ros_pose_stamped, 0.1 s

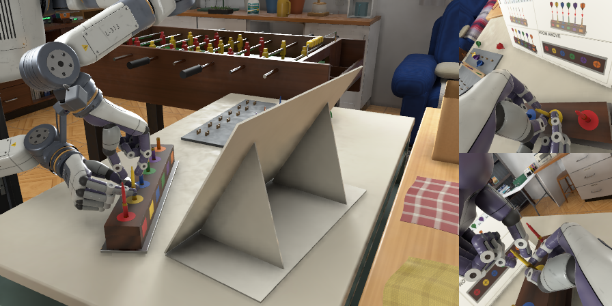R 510 34 72, 77 57 -27, 60 -80 0, 0, tips 15 37 124, 17 55 126, 7 44 66, -10 41 58, -21 40 53. L 511 39 109, 0 0 -100, -39 -92 0, 4, tips 15 -33 124, 15 -61 125, 6 -44 74, -10 -40 66, -21 -39 59. Base. Camera 1098 -397 448, -58 71 -40, 78 63 0
right_pose: {position: {x: 0.5103, y: 0.0341, z: 0.0722}, orientation: {x: -0.758, y: -0.251, z: -0.572, w: 0.190}}
right_gripper: {position: 0.0000}
right_thumb: {thumb_x: 0.0153, thumb_y: 0.0372, thumb_z: 0.1242}
right_index: {index_x: 0.0168, index_y: 0.0552, index_z: 0.1258}
right_middle: {middle_x: 0.0067, middle_y: 0.0442, middle_z: 0.0659}
right_ring: {ring_x: -0.0099, ring_y: 0.0410, ring_z: 0.0583}
right_little: {little_x: -0.0212, little_y: 0.0402, little_z: 0.0526}
left_pose: {position: {x: 0.5107, y: 0.0392, z: 0.1089}, orientation: {x: -0.980, y: 0.200, z: -0.002, w: 0.000}}
left_gripper: {position: 0.0040}
left_thumb: {thumb_x: 0.0149, thumb_y: -0.0331, thumb_z: 0.1243}
left_index: {index_x: 0.0155, index_y: -0.0606, index_z: 0.1254}
left_middle: {middle_x: 0.0062, middle_y: -0.0436, middle_z: 0.0744}
left_ring: {ring_x: -0.0097, ring_y: -0.0400, ring_z: 0.0658}
left_little: {little_x: -0.0210, little_y: -0.0388, little_z: 0.0593}
base: {forward: 0.0000, left: 0.0000, turn_left: 0.000}

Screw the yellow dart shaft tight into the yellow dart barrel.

right_pose: {position: {x: 0.5104, y: 0.0340, z: 0.0723}, orientation: {x: -0.758, y: -0.251, z: -0.572, w: 0.190}}
right_thumb: {thumb_x: 0.0161, thumb_y: 0.0472, thumb_z: 0.1212}
right_index: {index_x: 0.0182, index_y: 0.0450, index_z: 0.1222}
right_middle: {middle_x: 0.0067, middle_y: 0.0442, middle_z: 0.0640}
right_ring: {ring_x: -0.0100, ring_y: 0.0413, ring_z: 0.0576}
right_little: {little_x: -0.0213, little_y: 0.0408, little_z: 0.0513}
left_pose: {position: {x: 0.5143, y: 0.0388, z: 0.1088}, orientation: {x: -0.980, y: 0.200, z: -0.002, w: 0.000}}
left_gripper: {position: 0.0037}
left_thumb: {thumb_x: 0.0153, thumb_y: -0.0334, thumb_z: 0.1243}
left_index: {index_x: 0.0153, index_y: -0.0606, index_z: 0.1253}
left_middle: {middle_x: 0.0061, middle_y: -0.0435, middle_z: 0.0739}
left_ring: {ring_x: -0.0098, ring_y: -0.0400, ring_z: 0.0657}
left_little: {little_x: -0.0211, little_y: -0.0390, little_z: 0.0594}
